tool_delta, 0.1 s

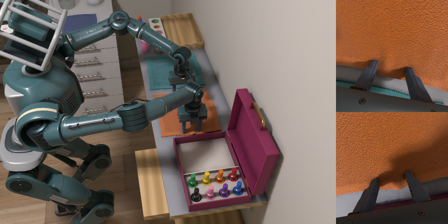R 90 1094 1001, 1 100 1, 99 -1 17, 52. L 55 1094 1222, 0 100 0, -98 0 -18, 53. Base. Camera 1910, 0 70 71, 100 1 0

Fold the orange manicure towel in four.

R500500501500500500494 L500500503500500500493 B500500500
